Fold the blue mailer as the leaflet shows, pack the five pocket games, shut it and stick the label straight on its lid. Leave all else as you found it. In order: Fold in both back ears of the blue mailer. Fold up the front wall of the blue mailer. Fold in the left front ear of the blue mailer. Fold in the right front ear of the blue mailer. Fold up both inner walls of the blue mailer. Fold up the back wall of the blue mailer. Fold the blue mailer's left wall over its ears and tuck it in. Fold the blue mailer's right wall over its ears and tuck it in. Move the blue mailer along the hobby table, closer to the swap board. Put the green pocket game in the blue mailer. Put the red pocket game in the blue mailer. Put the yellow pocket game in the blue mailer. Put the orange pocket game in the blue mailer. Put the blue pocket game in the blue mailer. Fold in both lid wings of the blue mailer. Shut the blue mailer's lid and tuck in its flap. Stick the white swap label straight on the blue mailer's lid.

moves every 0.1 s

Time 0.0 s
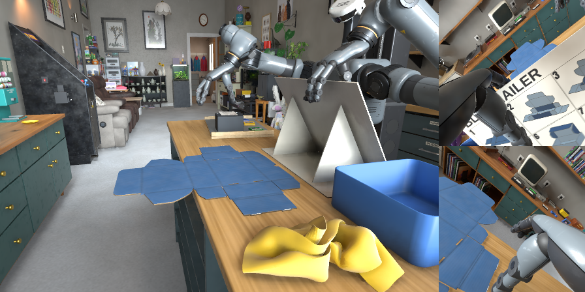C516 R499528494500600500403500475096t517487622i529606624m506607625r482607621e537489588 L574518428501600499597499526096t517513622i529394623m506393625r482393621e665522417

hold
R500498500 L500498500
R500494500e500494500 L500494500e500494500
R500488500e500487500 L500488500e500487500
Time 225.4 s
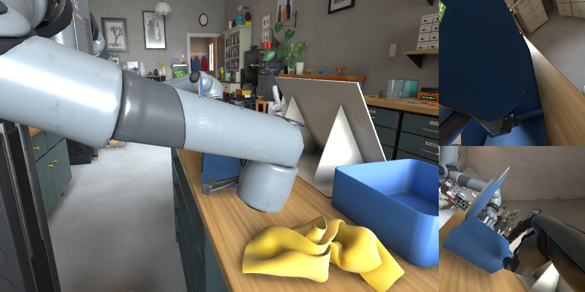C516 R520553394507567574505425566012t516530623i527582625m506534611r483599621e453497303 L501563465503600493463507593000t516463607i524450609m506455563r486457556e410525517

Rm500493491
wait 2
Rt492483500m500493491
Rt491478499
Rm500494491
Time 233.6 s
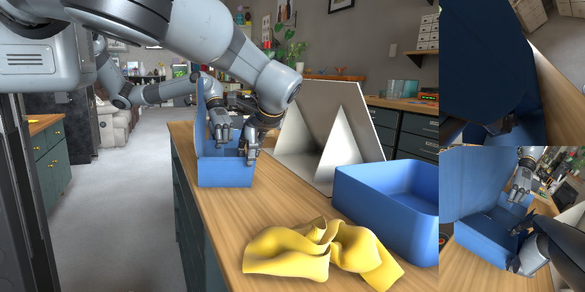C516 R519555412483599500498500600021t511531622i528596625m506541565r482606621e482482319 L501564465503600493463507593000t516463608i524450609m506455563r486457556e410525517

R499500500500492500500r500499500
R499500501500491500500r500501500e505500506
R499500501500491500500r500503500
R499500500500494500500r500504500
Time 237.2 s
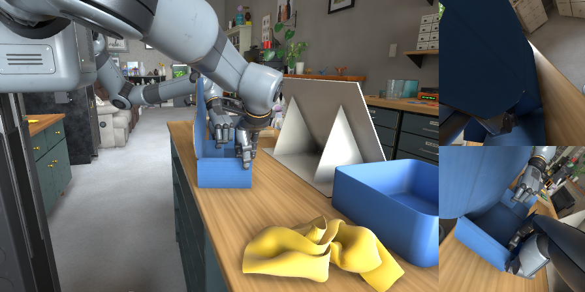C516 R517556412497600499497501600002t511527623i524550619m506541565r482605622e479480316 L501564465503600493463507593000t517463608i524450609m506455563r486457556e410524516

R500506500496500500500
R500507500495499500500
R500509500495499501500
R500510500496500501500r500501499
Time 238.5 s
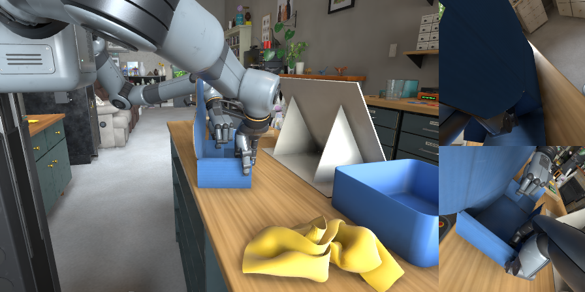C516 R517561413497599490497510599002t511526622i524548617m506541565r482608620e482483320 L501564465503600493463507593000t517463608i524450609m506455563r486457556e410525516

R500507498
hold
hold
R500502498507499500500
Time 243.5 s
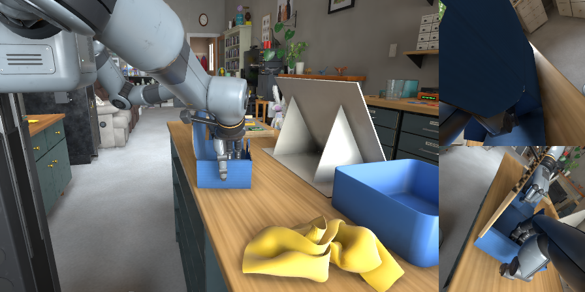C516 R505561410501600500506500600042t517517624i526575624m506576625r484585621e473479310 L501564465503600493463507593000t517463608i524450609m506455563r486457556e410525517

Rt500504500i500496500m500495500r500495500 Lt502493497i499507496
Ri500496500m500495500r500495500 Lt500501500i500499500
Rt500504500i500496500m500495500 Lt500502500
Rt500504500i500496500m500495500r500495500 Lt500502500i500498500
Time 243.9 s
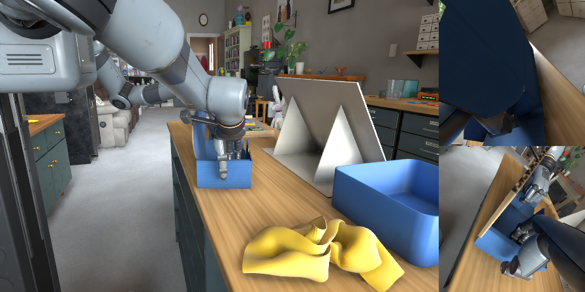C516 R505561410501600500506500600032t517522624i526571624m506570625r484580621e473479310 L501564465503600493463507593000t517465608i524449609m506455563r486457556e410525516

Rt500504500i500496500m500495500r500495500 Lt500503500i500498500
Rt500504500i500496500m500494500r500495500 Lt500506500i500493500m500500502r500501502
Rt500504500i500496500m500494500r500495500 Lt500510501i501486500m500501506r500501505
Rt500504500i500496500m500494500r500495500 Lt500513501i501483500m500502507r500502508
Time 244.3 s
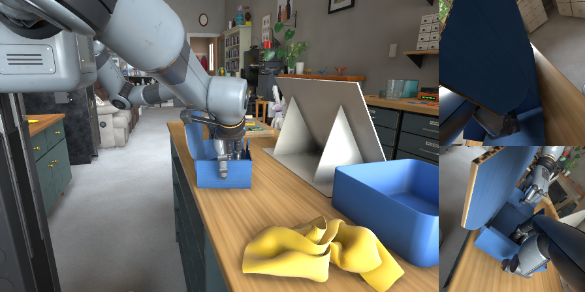C516 R505561410501600500506500600021t517526624i525566624m506563625r485574621e473479310 L501564465503600493463507593009t517472608i525439609m506456567r487458559e410525516

Rt500504500i500496500m500494500r500494500 Lt500515501i501482500m500501507r500502506
Rt500504500i500496500m500494500r501494500 Lt500516507i501483504m500500505r500501505
Rt500505500i500496500m500494500r501494500 Lt500516513i501483512m500499504r500500503
Rt500505500i500496500m500500499r501494500 Lt500517513i501484514m500499504
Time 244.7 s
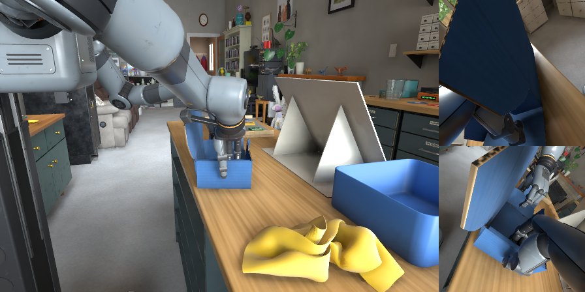C516 R505561410501600500506500600011t517531624i525561625m506557626r486566621e473479310 L501564465503600493463507593040t517492618i527416618m506456572r487460566e410525516

R500501500t500505500i500496500r501494500 Lt500515508i501487510m500499504
Rt500505500i500495500m500501499r501494500 Lt500508503i500492504m500499504r500500501
Rt500500499i500495500r501494500 Lm500500504
Rt500502499i500499500r501493500
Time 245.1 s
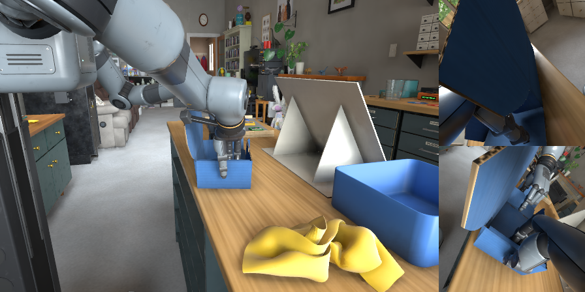C516 R505561410501600500506500600008t517533624i524557625m506559625r486559622e473479310 L501563464503600493463508593056t517503624i528405625m506456575r487460567e410524516

Rt501517494i499492497m500495498r501493499 Lm500500503
Rt504532486i499484492m500491496r500495498
Rt506541478i498479489m500489494r501493497
Rr501492497 L499502500
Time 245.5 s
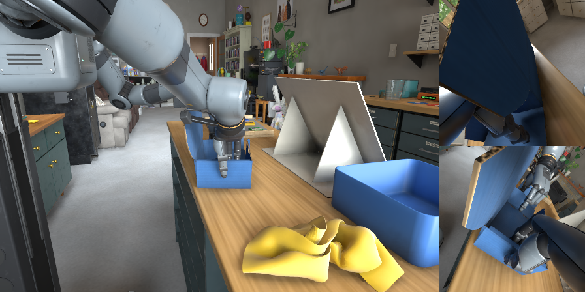C516 R505561410501600500506500600003t516536623i524556624m506557624r487557622e473479310 L501563464503600493463507593056t517503624i528405625m506456576r487460567e410525517

Rr501493497 L499497500
Rt507538479m500490495 L499489501m500500501
Rr501492497 L500475501
Ri498478489r501493497 L501466500500501500500m500500498
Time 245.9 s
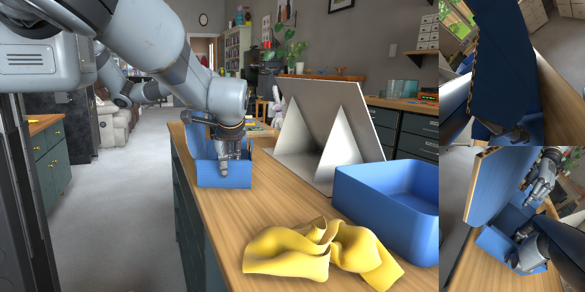C516 R505561410501600500506500600003t517537623i524556624m506557624r487557621e473479310 L501556465503600493463507593056t517503624i528405625m506456577r487460567e410523518

L508472501495505500500
L516483503490509499500
L521488505489511498500
L521489505488511497500
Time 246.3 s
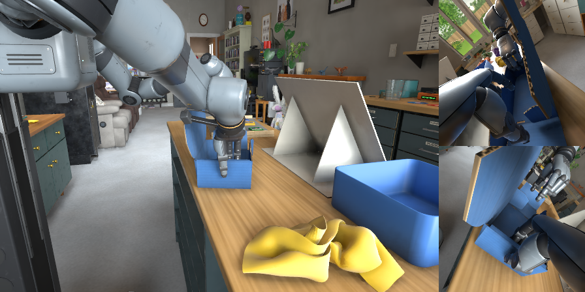C516 R505561410501600500506500600003t517537623i524556624m506557624r487556621e473479310 L508548466503598480476521595056t517503624i528405625m506456575r487460567e418521518

L521489505488510497500
L521490505488510497500
L524493506488510498500
L528497506488509498500
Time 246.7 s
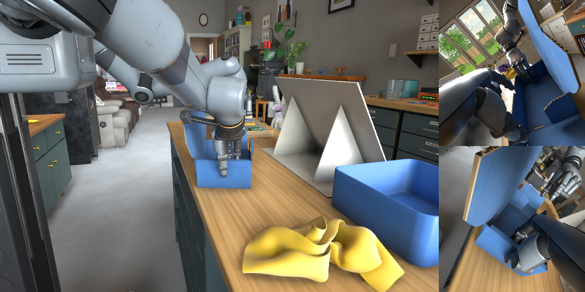C516 R505561410501600500506500600003t517537623i524556624m506557624r487556621e473479310 L518544468502592461492539592056t517503624i528405625m506456575r487460567e430518514

R500502500 L532506506488507498500
R500504500 L533514507489505499500
R500505500 L525523497492503499500
R500507500 L513531483495501500500
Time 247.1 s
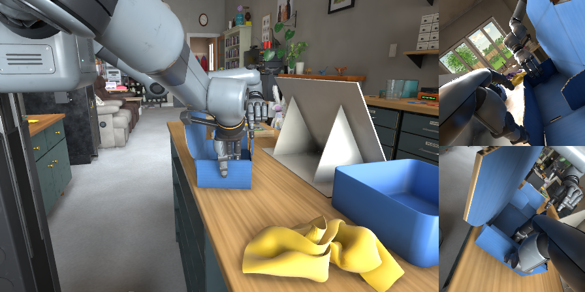C516 R505562410501600501506499600003t517537623i524556624m506557623r487556621e473480310 L530551466500585447499553585057t517503624i528405625m506456575r487460567e447510505

L505525482
R500507499 L502512492
hold
hold
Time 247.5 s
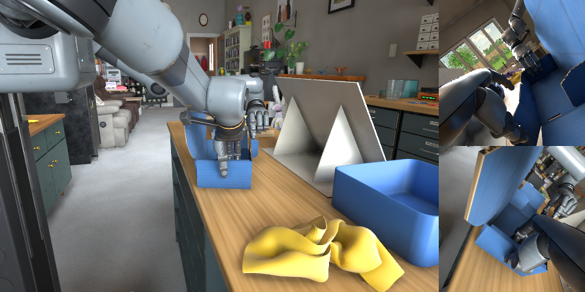C516 R505562410501600501506499600003t517537623i524556624m506557623r487556621e473480310 L530556463500585447499553585057t517503624i528405625m506456575r487460567e449511501

hold
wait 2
L502501501
hold
hold
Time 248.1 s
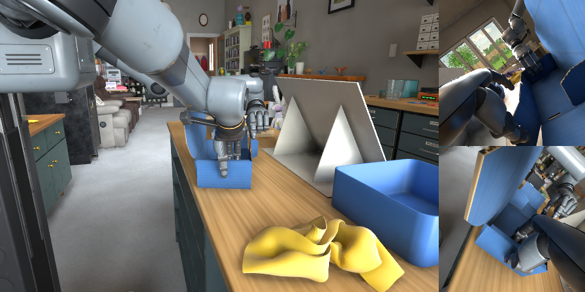C516 R505562410501600501506499600003t517537623i524556624m506557623r487556621e473480310 L530556463500585447499553585057t517503624i528405625m506456575r487460567e449511501

L500485502
L501472503
L509479504500503500500
L517494502500506500500
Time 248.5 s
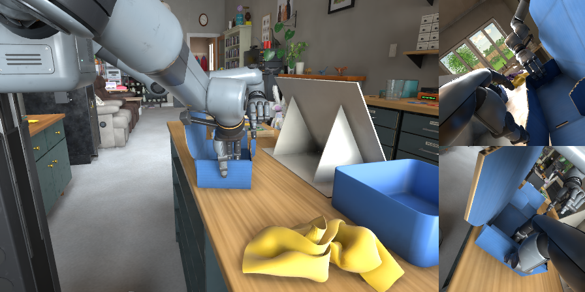C516 R505562410501600501506499600003t517537623i524556624m506557623r487556621e473480310 L531548464500585447500553585057t517503624i528405625m506456575r487460567e450508502

L513510493
L503522485
L496522491500500500500
L495515500
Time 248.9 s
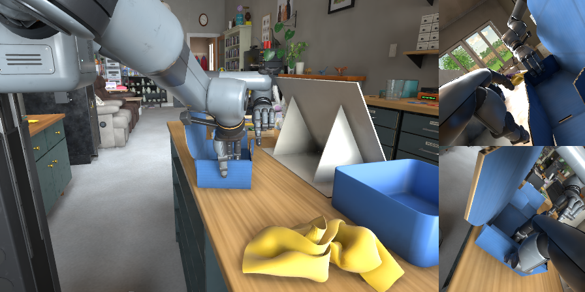C516 R505562410501600501506499600003t517537623i524556624m506557623r487556621e473480310 L533554460497585447504553585057t517503624i528405625m506456575r487460567e456504496

L494510505
L493506506
L492503506
L491501505t501501500
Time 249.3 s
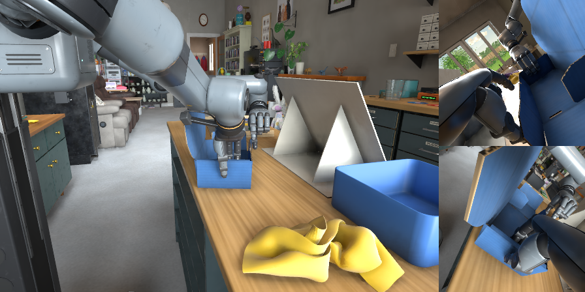C516 R505562410501600501506499600003t517537623i524556624m506557623r487557621e473480310 L530557462498585447504553585056t516502624i528405625m506456575r487460567e452508498

L491501504
L492501503
L490501502t502501500
L490500501
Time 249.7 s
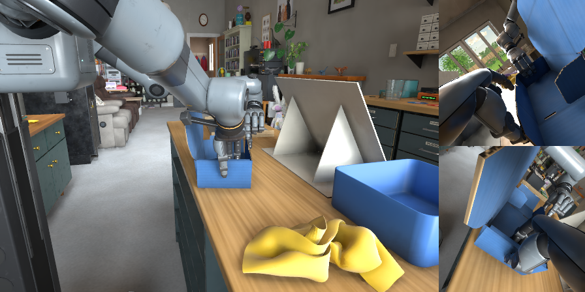C516 R505562411501600501506499600003t516537623i524556624m506557623r487557621e474480310 L526557464498585447504553585057t517503624i528405625m506456575r487460567e447513501

Rt508537480m500490496 L494500500
Lt499500500
L500501500t499500500
hold
hold
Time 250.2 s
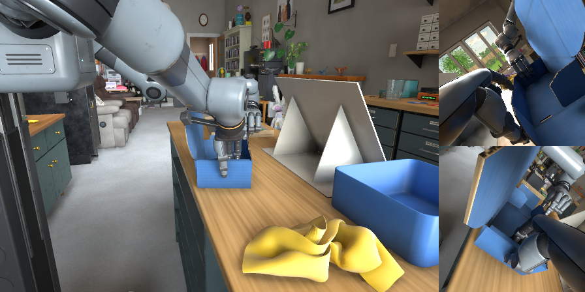C516 R505562411501600501506499600003t517537623i524556624m506557624r487557621e474480310 L524557464498585447503553585057t516503624i528405625m506456575r487460567e444514503

hold
hold
hold
L501500499
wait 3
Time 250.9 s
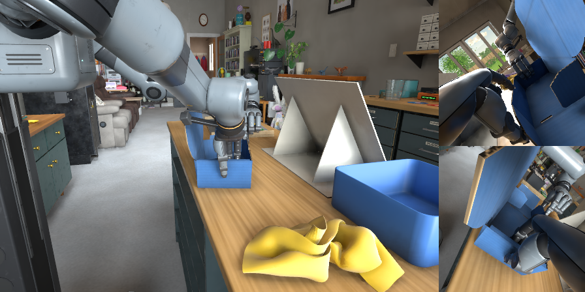C516 R505562411501600501506499600003t517537623i524556624m506557624r487557621e474480310 L524557464498585447503553585057t516503624i528405625m506456575r487460567e444514502

L492501501500498500500e486508509
L483500500500496500500e472515514
R500507498 L480500496500497500500t501500500
L483499492
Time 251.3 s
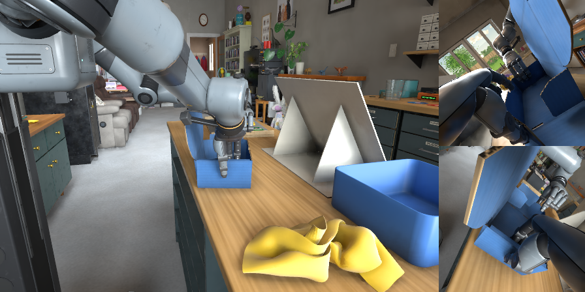C516 R505562411501600501506499600003t517537623i524556624m506557624r487557621e474480310 L517557462500585447500553585057t516504624i528405625m506456575r487460567e436519506

L487500488
L489500485t501499500
L492500483
L494500483
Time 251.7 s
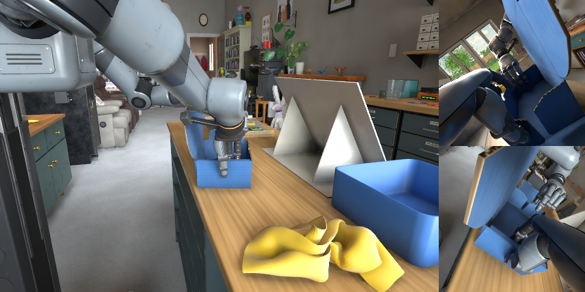C516 R505562411501600501506499600003t517537623i524556624m506557624r487557621e474480310 L512556456500585447500553585057t516504623i528405625m506456575r487460567e430523506

L498500482t501499500
L501500483
L504500485500497500500t501498500
L506499487500495500500
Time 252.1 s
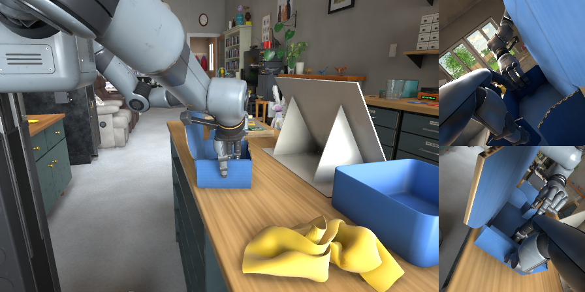C516 R505562411501600501506499600003t517537623i524556624m506557624r487557621e474480310 L513556449501585447498553585057t517504623i528405625m506456575r487460567e429525504

L504499492500496500500
Lt500498501
hold
L501501500
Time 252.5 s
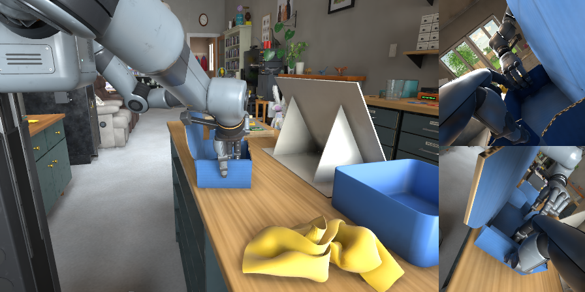C516 R505562411501600501506499600003t517537623i524556624m506557624r487557621e474480310 L513556448503585447496553585057t517503624i528405625m506456575r487460567e428526504

L502501499
L506501495499497501500
L511500491499495501500
L513500490500494500500
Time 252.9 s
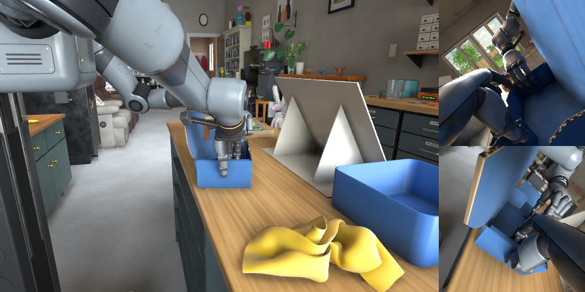C516 R505562411501600501506499600003t517537623i524556624m506557624r487557621e474480310 L516556445505585447491553584056t518503624i528405625m506456575r487460567e429526502

L513499491500495500500t499499500
L512500493500497500500
L512500495
L509500497
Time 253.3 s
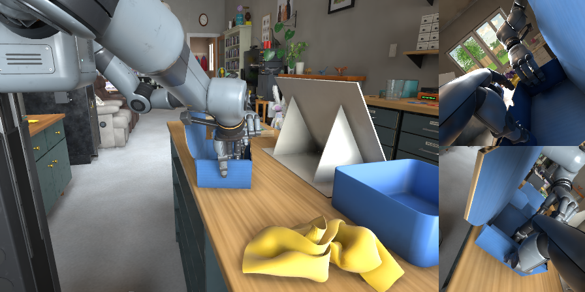C516 R505562411501600501506499600003t517537623i524556624m506557624r487556621e474480310 L521555442507585447488553584056t517503624i528405625m506456575r487460567e432525500

L506500499
hold
Lt498500500
L501501500
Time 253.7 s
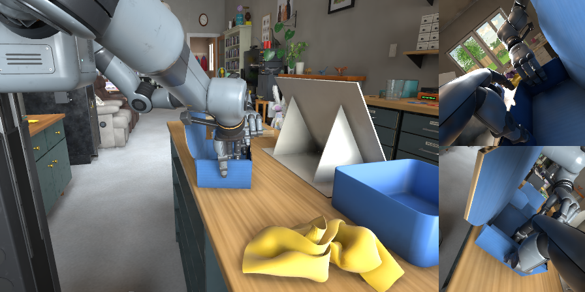C516 R505562411501600501506499600003t517537623i524556624m506557624r487556621e474480310 L522555442507585447488553584056t517502624i528405625m506456575r487460567e433525500

hold
Lt499500499
hold
L496499502500502500500
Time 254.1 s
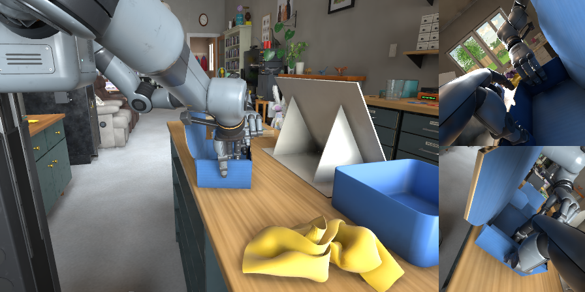C516 R505562411501600501506499600003t517537623i524556624m506557624r487556621e474480310 L522555442507585447488553584056t517502623i528405625m506456575r487460567e433525500

L487495505500503500500t499501500
L484485508501504500500
L485473510503505500500
L489472520504505500500
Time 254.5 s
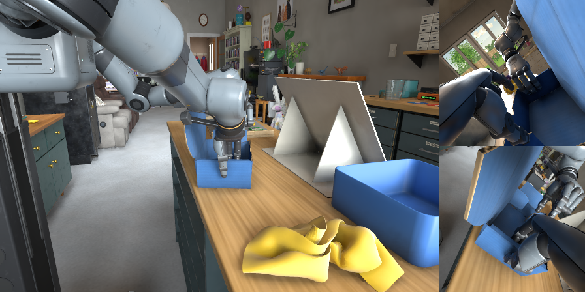C516 R505562411501600501506499600003t517537623i524556624m506557624r487556621e474480310 L516549445505586449493551586057t516504623i528405625m506456575r487460567e429525504

L492483534504504501500t501500500
Rt507536481m500490495r500493496 L493491543504503501500t501500500
L494493546504503501500
L494495546504503501500
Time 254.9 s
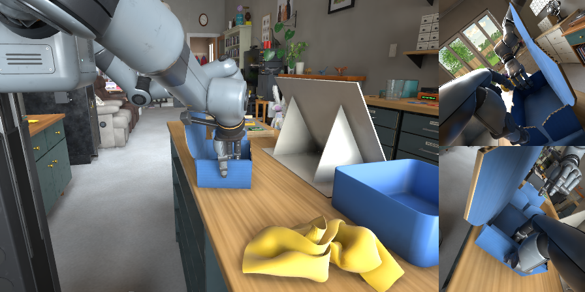C516 R505562411501600501506499600003t517537623i524556624m506556624r487556620e474480310 L512542465501589455497545589057t517503623i528405625m506456575r487460567e428521512

L495497546504503500500
Rr500494497 L495500546503502500500
L496503547502501501500
L497506547501501501500
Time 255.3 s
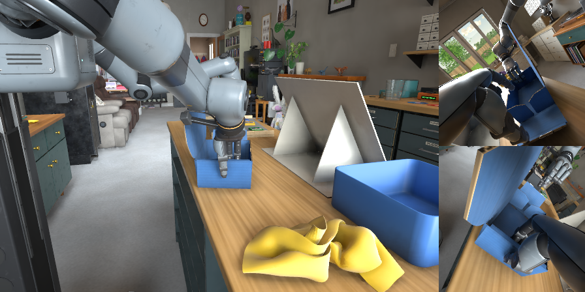C516 R505562411501600501506499600003t517537623i524556624m506556624r487556620e474480310 L509543486500591458499542591057t517503623i528405625m506456575r487460567e426516518

L499509546501501500500
L499513545
L499517544500500500500
L500525539499500500500
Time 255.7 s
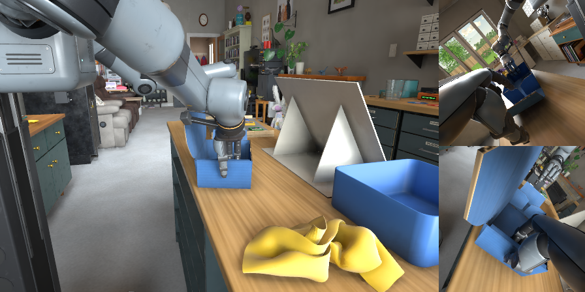C516 R505562411501600501506499600003t517537623i524556624m506556624r487556620e474480310 L508548504500591458500542591057t517503623i528405625m506456575r487460567e429511521

L501533531498500500500
L501529519498500501500
L501514507
L501503500501500500500
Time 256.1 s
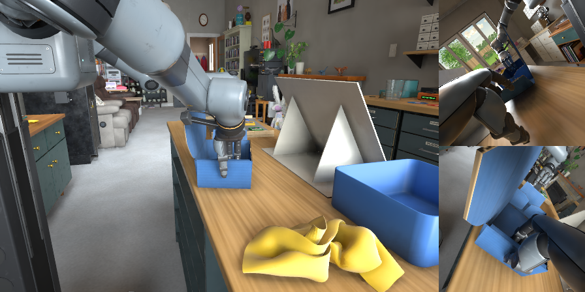C516 R505562411501600501506499600003t517537623i524556624m506556624r487556620e474480310 L508558513499589455500545589057t517503623i528405625m506456575r487460567e436507519

L501500499
Lt501498500
Lt503482500i499510500
Lt504468500
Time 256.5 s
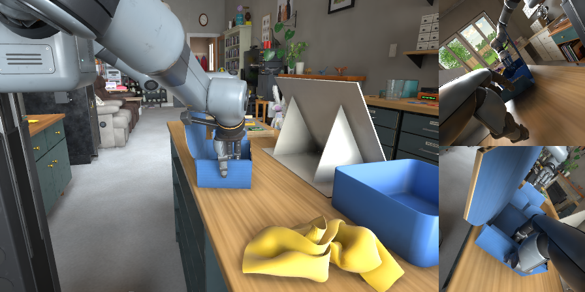C516 R505562411501600501506499600003t517537623i524556624m506556623r487556620e474480310 L508558512500590456500544590045t518494624i527410625m506456575r487460567e436508519

Lt504472500i499509500
Li499505500
Rr500495498 Lt501494500
hold
hold
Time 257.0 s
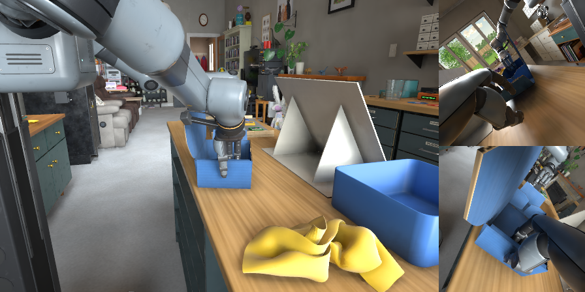C516 R505562411501600501506499600003t517537623i524556624m506556624r487556620e474480310 L508558512500590456500544590019t521471624i527417625m506456575r487460567e436508519

hold
hold
L505506489500502500500
L509510478500504500500
L507509475498503500500
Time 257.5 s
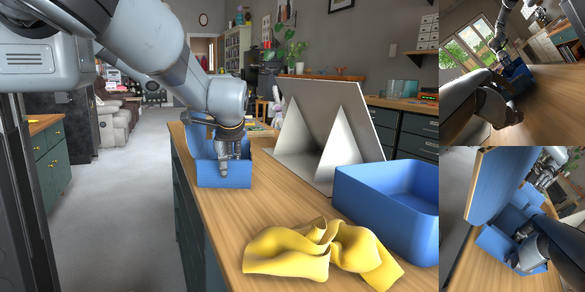C516 R505562411501600501506499600003t517537623i524556624m506556624r487556620e474480310 L510561506498589455503545589019t521471624i527417625m506456575r487460567e438508517

L502504477496501500500
L499497477492500500500e493508498
L498491474488500501500e494508497
L498489471484500501500e495511493
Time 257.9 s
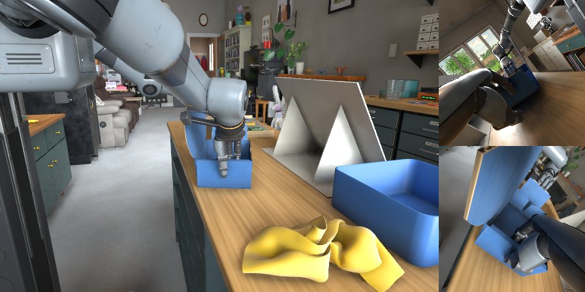C516 R505562411501600501506499600003t517537623i524556624m506556623r487556620e474480310 L510558495497582443503557582018t521471624i527417625m506456575r487460567e436512515

L498491467482500501500
L498495465482500501500i500501499
L498499465485500501500
L499501469493500500500i500500499
